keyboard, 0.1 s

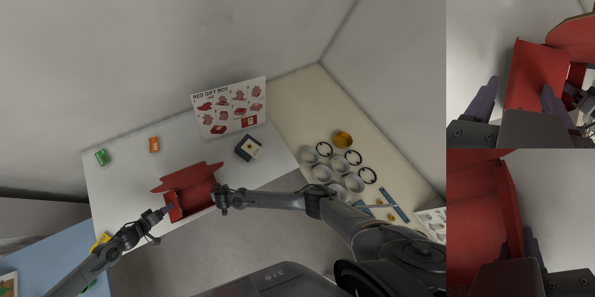R -27 941 128, -14 93 34, 92 -1 39, 13. L -278 872 24, 41 74 54, 73 -62 30, 66. Base. Camera 966, 0 93 36, 100 0 0

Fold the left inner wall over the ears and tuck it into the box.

R> x7 L> d10 w5
